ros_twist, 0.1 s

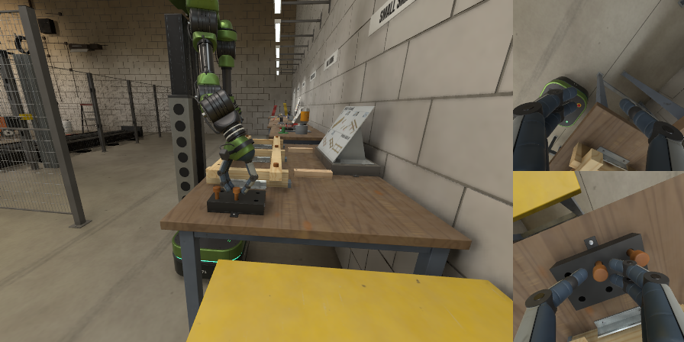R 327 -740 76, -7 1 -100, -96 26 7, 30, tips 0 -24 145, 12 23 147, -12 23 146. L 68 612 148, 0 0 -100, 87 50 0, 60, tips 0 39 146, 12 -38 146, -12 -38 147. Base. Camera 440 -1326 306, -9 95 -29, 99 10 1

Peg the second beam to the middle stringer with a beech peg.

right_twist: {linear: {x: 0.000, y: 0.000, z: 0.000}, angular: {x: 0.00, y: 0.00, z: 0.00}}
right_gripper: {position: 0.023}
right_thumb: {thumb_x: 0.000, thumb_y: 0.051, thumb_z: 0.000}
right_index: {index_x: 0.000, index_y: -0.059, index_z: -0.010}
right_middle: {middle_x: 0.000, middle_y: -0.039, middle_z: 0.000}
left_twist: {linear: {x: 0.000, y: 0.000, z: 0.000}, angular: {x: 0.00, y: 0.00, z: 0.00}}
left_gripper: {position: 0.061}
left_thumb: {thumb_x: 0.000, thumb_y: 0.000, thumb_z: 0.000}
left_index: {index_x: 0.000, index_y: 0.000, index_z: 0.000}
left_middle: {middle_x: 0.000, middle_y: 0.000, middle_z: 0.000}
cmd_vel: {linear: {x: 0.000, y: 0.000}, angular: {z: 0.00}}
